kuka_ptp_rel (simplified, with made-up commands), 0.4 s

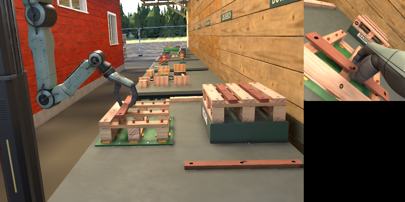R joints 19 -8 138 9 -95 -12, 455 -77 141, 0 0 -100, 100 -6 0, 30, tips 19 31 148, 27 80 150, 6 79 150, -16 77 145. Torso joints 692. Base. Camera 440 -1462 459, 10 97 -22, 99 -12 -5

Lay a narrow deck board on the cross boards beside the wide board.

PTP_REL {A1 -0.07, A2 -0.24, A3 -0.23, A4 -0.05, A5 0.48, A6 -0.02}
GRIP(15.1)
